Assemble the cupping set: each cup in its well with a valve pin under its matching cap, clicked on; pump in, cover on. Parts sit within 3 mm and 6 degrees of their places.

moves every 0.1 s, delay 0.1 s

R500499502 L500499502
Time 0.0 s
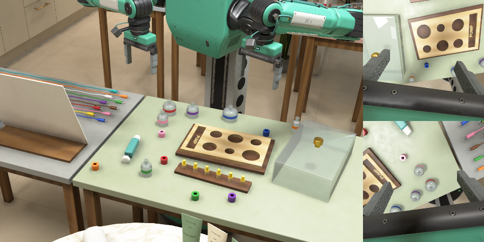C533 R467684611500600500424500565110e415640688 L560669558501600501424500565110e636638605

B501501504
B502503515
B505505530
B507508544
B509510557
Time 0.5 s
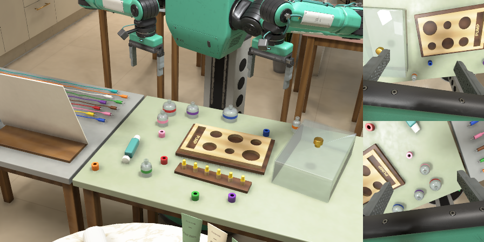C533 R474684605500600500420500561110e417640681 L571669558501600501420500560110e642638608

B510512565
L500498502 B511513571
B511514573
B511513571
B510512567
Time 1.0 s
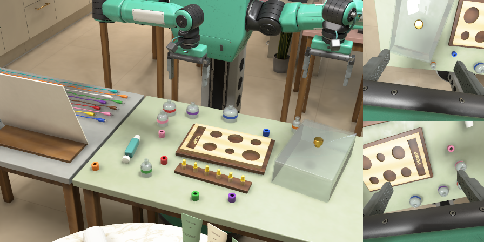C533 R511684585500600501408500539110e436640645 L617669563500600501407500538110e671638629

B509511559
B508509550
B506506536
B503504521
hold
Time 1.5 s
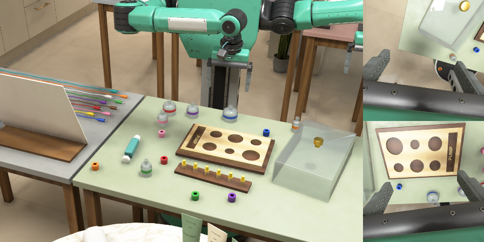C533 R540684576500600501402499521110e457640619 L648669574500600501402500520110e691638651

hold
hold
hold
hold
hold
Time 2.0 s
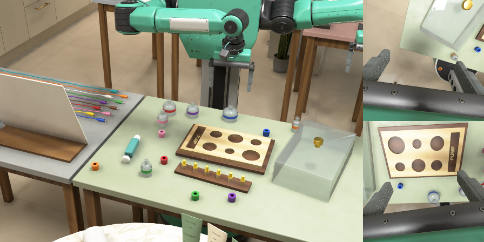C533 R541684576500600500402500520110e459640618 L648669575500600501402500520110e692638653

hold
hold
R492496497 L491493505500500500460
R483496492 L480490509500499500460e497497494
R470507485 L463498515501499500460
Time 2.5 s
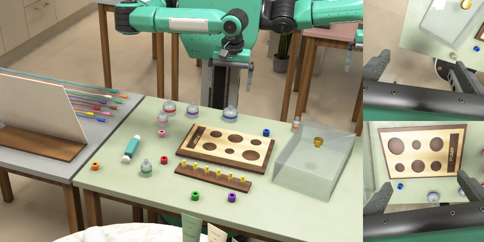C533 R539683575500600500402500521110e458640618 L647668576500600501402500520098e692638653

R460522479 L450510520502499500460
R454532475 L443516522502498500462
R454534475 L443519522501498500500e490486486
R456534476499499500500 L443521524501498500500e487482484
R456534476 L443520524502498501500e484482479
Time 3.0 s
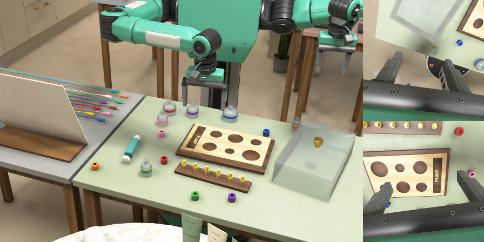C533 R517697563500600501402500520110e446647620 L620675586501600503401501517068e689634648

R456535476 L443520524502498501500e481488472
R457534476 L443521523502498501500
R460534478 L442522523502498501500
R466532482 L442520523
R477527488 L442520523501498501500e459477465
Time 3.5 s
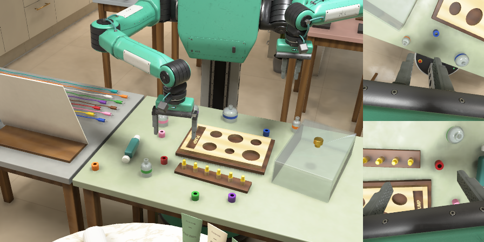C533 R495716551500600500402500520110e437658623 L591686599501600507401500513032e677625634

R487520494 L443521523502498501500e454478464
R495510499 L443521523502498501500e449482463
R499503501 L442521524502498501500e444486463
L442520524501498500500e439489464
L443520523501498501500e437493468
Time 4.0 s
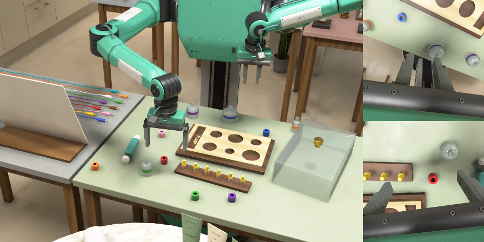C533 R490724549500600500402500520110e435662624 L561697612501600510400500509032e652614616

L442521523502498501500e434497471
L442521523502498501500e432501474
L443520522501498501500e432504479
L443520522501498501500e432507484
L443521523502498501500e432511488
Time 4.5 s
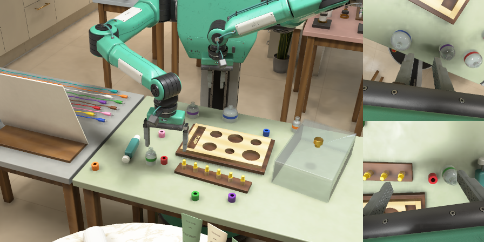C533 R490724549500600500402500520110e435662624 L531709624501599512400501506032e616612603

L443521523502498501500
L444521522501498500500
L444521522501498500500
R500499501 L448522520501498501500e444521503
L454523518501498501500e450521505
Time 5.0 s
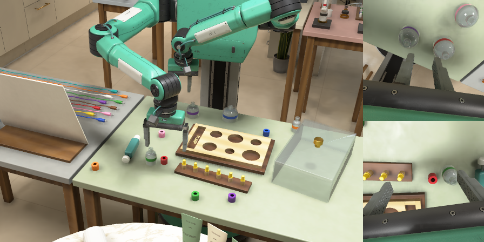C533 R490724549500600500402500520110e435662624 L502720637502599515400501502032e580619600

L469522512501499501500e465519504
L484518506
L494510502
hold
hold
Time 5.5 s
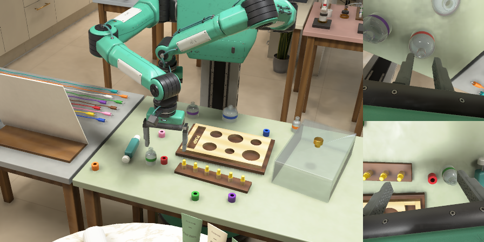C533 R490724549500600500402500520110e435662624 L490729641501599517400501501032e564627603

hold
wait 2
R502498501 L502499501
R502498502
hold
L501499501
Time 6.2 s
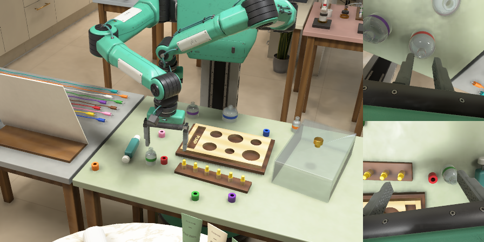C533 R490724549500600500402500520110e435662624 L490729641501599516400501501032e564627603

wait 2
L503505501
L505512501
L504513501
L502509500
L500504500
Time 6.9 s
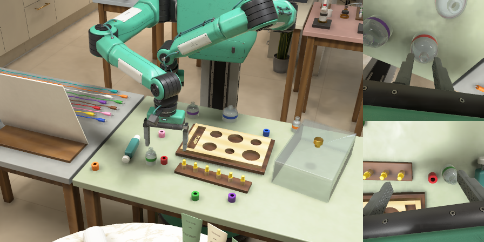C533 R490724549500600500402500520110e435662624 L492733641501599517400501501032e563629602

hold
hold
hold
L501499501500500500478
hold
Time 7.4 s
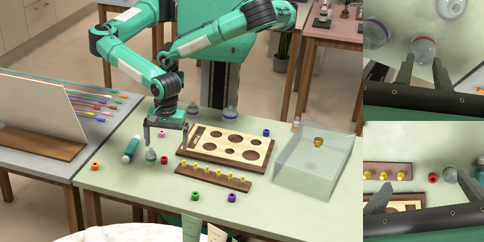C533 R490724549500600500402500520110e435662624 L491734641501599516400501501030e563629602

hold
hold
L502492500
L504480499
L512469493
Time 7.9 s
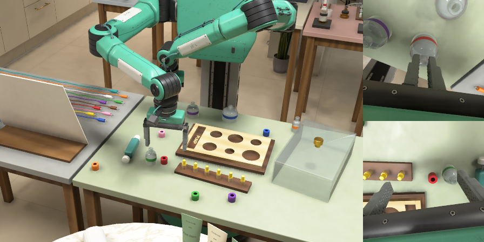C533 R490724549500600500402500520110e435662624 L492732641501599517400501501014e563629602

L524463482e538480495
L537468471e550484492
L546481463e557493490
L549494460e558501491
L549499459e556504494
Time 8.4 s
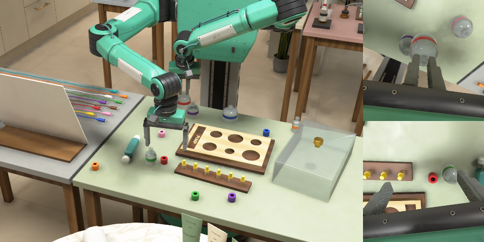C533 R490724549500600500402500520110e435662624 L508719627500599517400500501014e584621598

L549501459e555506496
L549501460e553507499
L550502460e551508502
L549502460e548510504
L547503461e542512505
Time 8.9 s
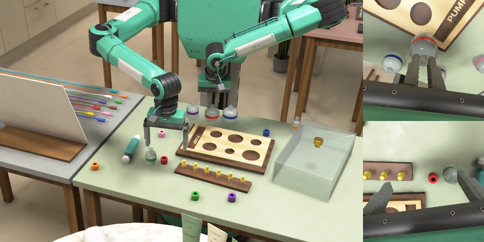C533 R490724549500600500402500520110e435662624 L534720604500599517400500501014e614623597

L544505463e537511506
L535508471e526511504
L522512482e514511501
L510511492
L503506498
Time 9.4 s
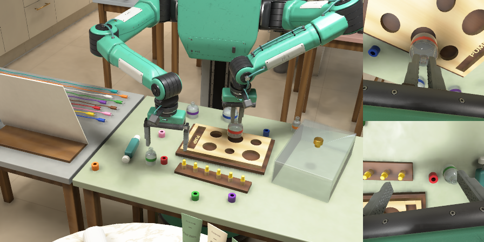C533 R491724549500600500402500520110e435662624 L552724588501599517400500501014e632628599

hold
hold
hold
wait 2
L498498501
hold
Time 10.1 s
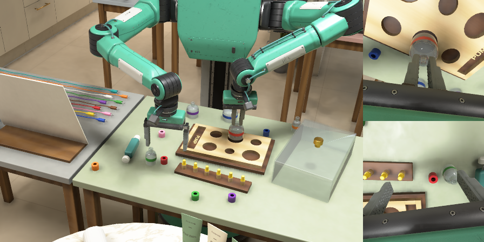C533 R490724549500600500402500520110e435662624 L552725588501599517400501501014e633629599

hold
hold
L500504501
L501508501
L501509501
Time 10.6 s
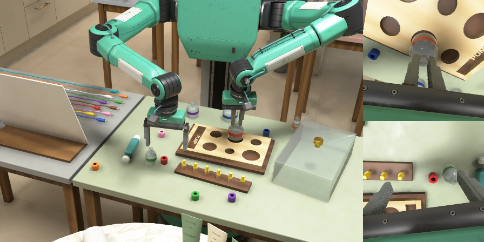C533 R490724549500600500402500520110e435662624 L552726588501599517400501501014e632630599

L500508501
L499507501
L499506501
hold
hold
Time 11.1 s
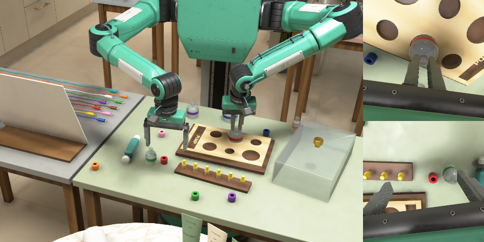C533 R490724549500600500402500520110e435662624 L552731588501599517400501501014e632632598

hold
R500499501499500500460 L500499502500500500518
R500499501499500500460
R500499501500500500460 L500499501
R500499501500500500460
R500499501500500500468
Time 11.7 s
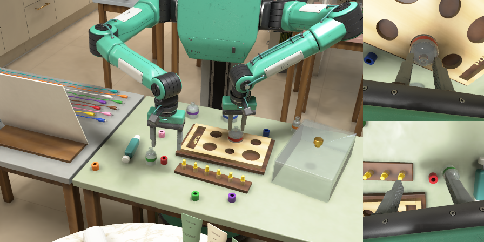C533 R490724549500600499402500520064e435662624 L552731588501599517400501501032e632632597

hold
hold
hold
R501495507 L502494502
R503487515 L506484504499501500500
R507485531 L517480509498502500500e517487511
